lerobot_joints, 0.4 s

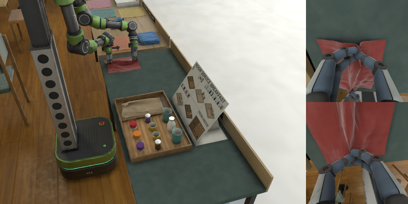R joints -56 0 78 28 -48 133, 286 151 47, 0 -2 -100, 0 -100 2, 0, tips 0 -15 142, 12 -5 144, -12 -3 142. L joints 0 5 72 40 -80 82, 478 157 46, 0 1 -100, 0 -100 -1, 0, tips 0 4 145, 12 -8 142, -12 -5 148. Torso joints 811. Base. Camera 195 -1690 1135, 17 76 -63, 97 -23 -1
{"right_j1.pos": -56.2, "right_j2.pos": 0.2, "right_j3.pos": 77.9, "right_j4.pos": 28.2, "right_j5.pos": -47.8, "right_j6.pos": 132.5, "right_grip.pos": 0, "right_thumb_x.pos": 0.0, "right_thumb_y.pos": -14.7, "right_thumb_z.pos": 142.1, "right_index_x.pos": 11.5, "right_index_y.pos": -5.4, "right_index_z.pos": 143.5, "right_middle_x.pos": -11.5, "right_middle_y.pos": -2.5, "right_middle_z.pos": 141.7, "left_j1.pos": 0.5, "left_j2.pos": 5.1, "left_j3.pos": 72.2, "left_j4.pos": 39.9, "left_j5.pos": -80.4, "left_j6.pos": 81.6, "left_grip.pos": 0, "left_thumb_x.pos": 0.0, "left_thumb_y.pos": 3.5, "left_thumb_z.pos": 144.5, "left_index_x.pos": 11.5, "left_index_y.pos": -8.4, "left_index_z.pos": 142.5, "left_middle_x.pos": -11.5, "left_middle_y.pos": -4.8, "left_middle_z.pos": 147.7, "t1.pos": 811.4, "forward.pos": 0.0, "left.pos": 0.0, "turn_left.pos": 0.0}

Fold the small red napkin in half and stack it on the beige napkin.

{"right_j1.pos": -56.2, "right_j2.pos": -0.5, "right_j3.pos": 81.0, "right_j4.pos": 27.3, "right_j5.pos": -49.9, "right_j6.pos": 133.9, "right_grip.pos": 0, "right_thumb_x.pos": 0.0, "right_thumb_y.pos": -0.6, "right_thumb_z.pos": 135.9, "right_index_x.pos": 11.5, "right_index_y.pos": -16.9, "right_index_z.pos": 137.1, "right_middle_x.pos": -11.5, "right_middle_y.pos": -9.2, "right_middle_z.pos": 138.4, "left_j1.pos": 0.4, "left_j2.pos": 4.4, "left_j3.pos": 75.2, "left_j4.pos": 39.7, "left_j5.pos": -82.2, "left_j6.pos": 83.1, "left_grip.pos": 0, "left_thumb_x.pos": 0.0, "left_thumb_y.pos": -18.1, "left_thumb_z.pos": 131.0, "left_index_x.pos": 11.5, "left_index_y.pos": -3.0, "left_index_z.pos": 140.3, "left_middle_x.pos": -11.5, "left_middle_y.pos": 18.1, "left_middle_z.pos": 136.3, "t1.pos": 811.4, "forward.pos": 0.1, "left.pos": 0.1, "turn_left.pos": 0.0}
